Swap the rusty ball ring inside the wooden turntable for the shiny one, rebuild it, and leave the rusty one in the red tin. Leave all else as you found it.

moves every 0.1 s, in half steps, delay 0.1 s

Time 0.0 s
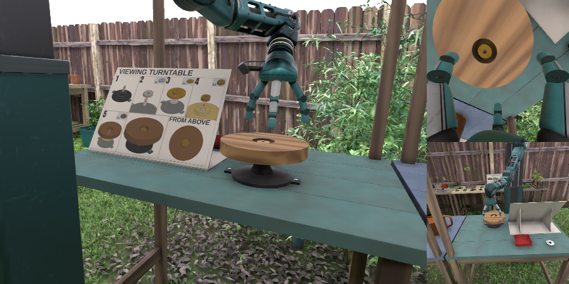C513 R539523429500600500528500596148t500416653i573542653m427542653e488453412

hold
R515500484500510500500t500506500i495497500m505497500
R540500460500526500500t500512500i490494500m510494500
R560496438503544499500i490494500m510494500
R569494426506560496500t500509500i491495500m509495500
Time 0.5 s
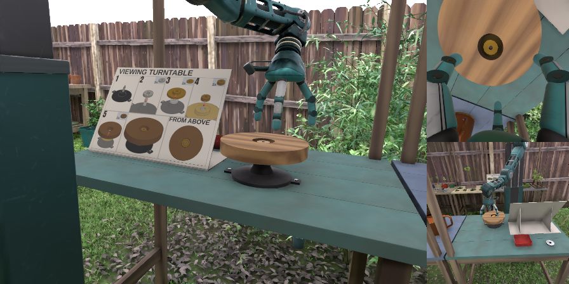C513 R544523424500600500540500592135t500424653i566538653m434538653e492450411

R566490428512570492500t500506500i491495500m509495500
R559484433517574485500t500505500i491495500m509495500
R549484442514574482500t500505500i491495500m509495500
R539488447510574487500t500507500i497498500m503498500
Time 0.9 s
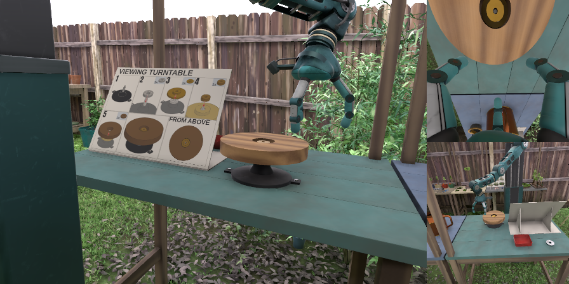C513 R559521407512599507583486553111t500433653i554531653m446531653e505442398

R528492453506574491500t500508500i497498500m503498500
R519498458502574496500t500503500i499500500m501500500
R507500462500574500500t500508500i482490498m518490498
R498500462499574502500t500499500i499499500m501499500
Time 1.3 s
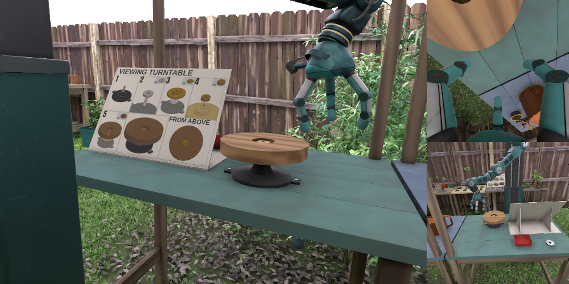C513 R563520398518598501598482502099t500440653i549528653m451528653e507441390

R486502466500568504500t500503500i501500500m499500500
R481502473501560507500
R480504481503546508500
R488504487503532508500
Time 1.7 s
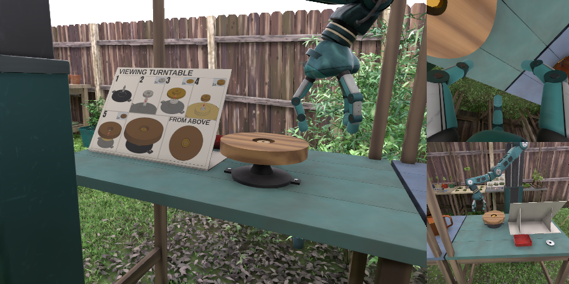C513 R560520392513599494591486462097t500442653i549528653m451528653e505444386

R493504491502518505500
hold
hold
hold
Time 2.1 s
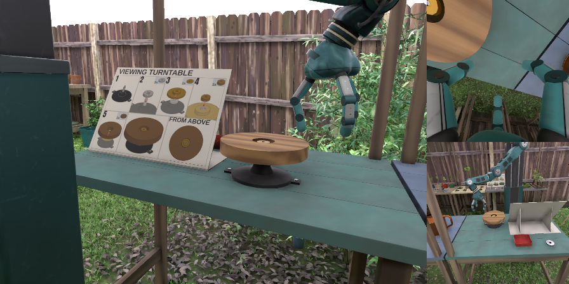C513 R559521390510599494587489452098t500443653i550529653m450529653e504445384

R490500494502520501500
R481502488503540503500
R473504481504556506500
R469502476505564504500
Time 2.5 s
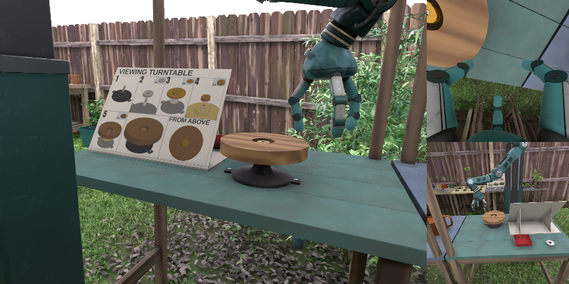C513 R556521389507600494576491436098t500443653i550529653m450529653e501448382

R467504476505566504500
R467504476507568505500
R467504476507568503500
R467504476508568501500
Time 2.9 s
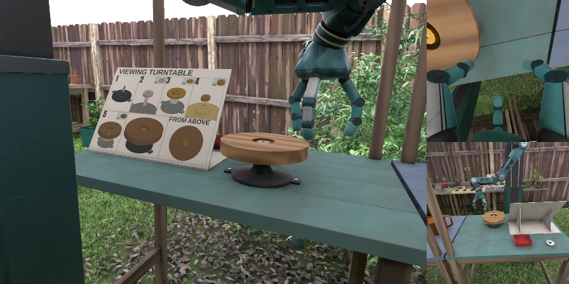C513 R549522384501600497536496407098t500443653i550529653m450529653e491458377

R467504476508568501500
R467504474508568501500
R465504475507568499500
R467504476507566499500
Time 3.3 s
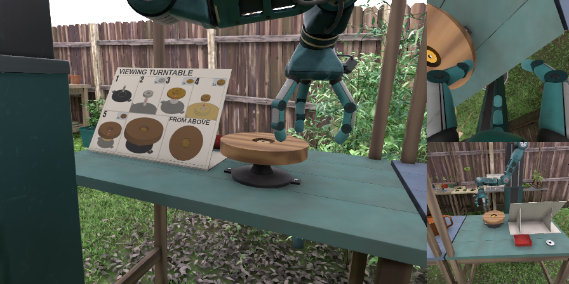C513 R542522379500600502487502401098t500443653i550529653m450529653e477466374

R467504476507566499500
R467504476505566498500
R471504482503556497500
R477504487503542497500
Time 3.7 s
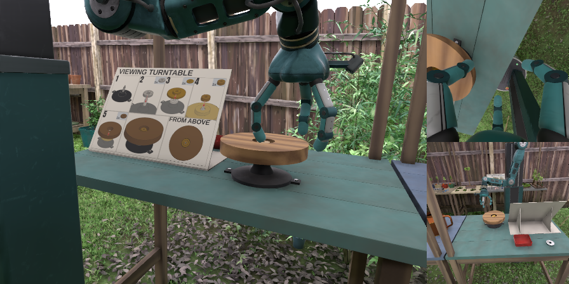C513 R535523374504600506442507419098t500443653i550529653m450529653e461472375

R488502493501522498500
hold
R503500499500500500500
R502500501500500500500
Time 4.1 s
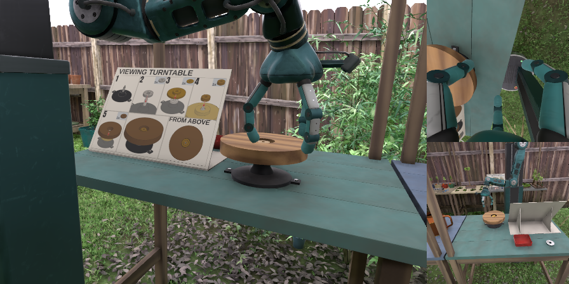C513 R532523373506600506431509428098t500443653i550529653m450529653e454474377

R500500500
B500500501
B499500509
B498500525
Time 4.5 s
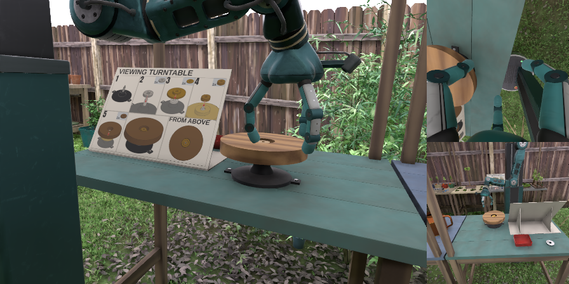C513 R533523373506600506431509428098t500443653i550529653m450529653e454474377

B497500543
R499500502 B496500556
B495500565
B494500568
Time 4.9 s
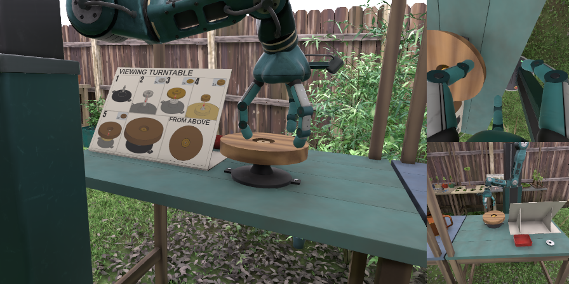C513 R529524387505600507443509418098t500443653i550529653m450529653e452474379

B494500566
B495500557
B497500544
B498500527
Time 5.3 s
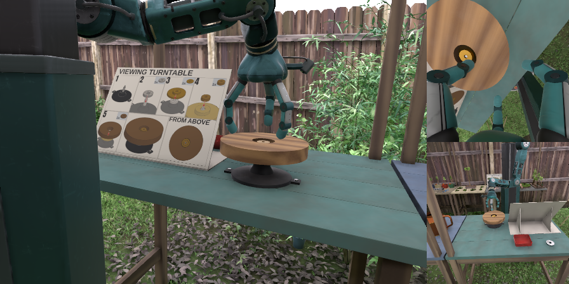C513 R524523400504600508457509410098t500443653i550529653m450529653e449474379

hold
R501500498
R501500498
hold
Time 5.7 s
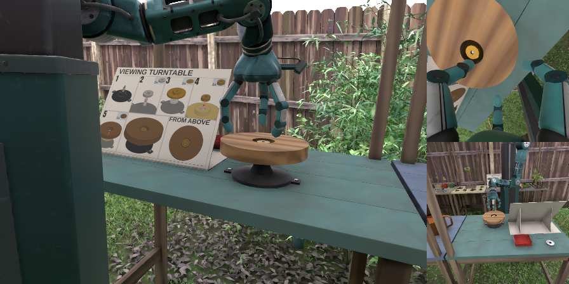C513 R523524402504600508460509409098t500443653i550529653m450529653e448474380

hold
hold
R501520498
R503538497
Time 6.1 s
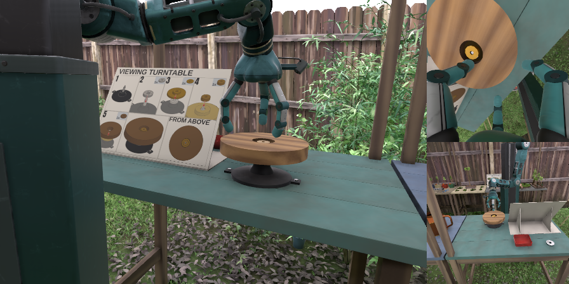C513 R523525402504600508460509409098t500443653i550529653m450529653e448474379

R501530498
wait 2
R500500500
R500502500
R500510500495500502500
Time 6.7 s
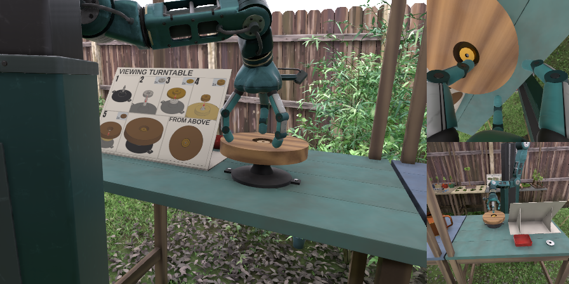C513 R523529402504600508460509409098t500443653i550529653m450529653e448474379

R500518500490500504500
R500520500487500506500
R501514498487500506500
R499508497
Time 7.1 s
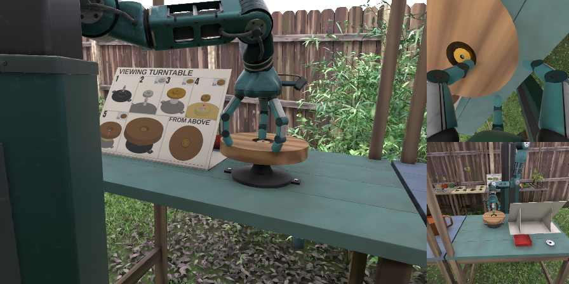C513 R523532402501600502459502409098t500443653i550529653m450529653e449474380

R496504494
R495504491
R496504490505500498500
R497512492510500496500
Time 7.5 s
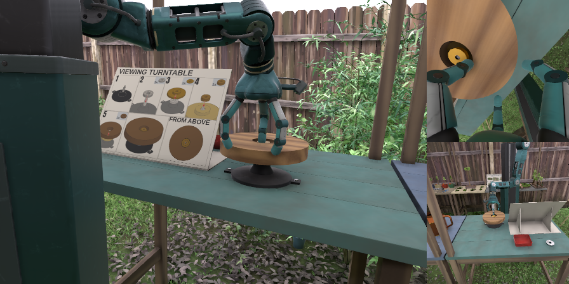C513 R523533400500600499460499409099t500441653i550529653m450529653e449474380

R498518495518500492500t500503500
R497522497523500490500
R499524497523500492500t500505500
R499518497513500494500
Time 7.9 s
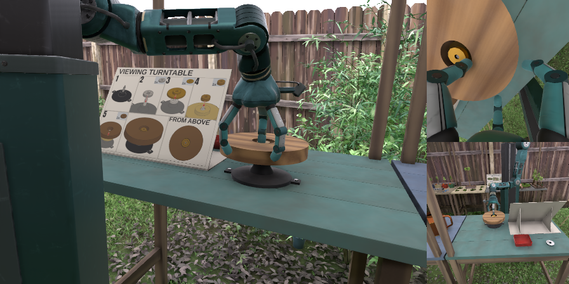C513 R522536400505599512460513409100t500439653i550529653m450529653e447474379

Rt500506500
hold
hold
Rt500501500i496498500m504498500
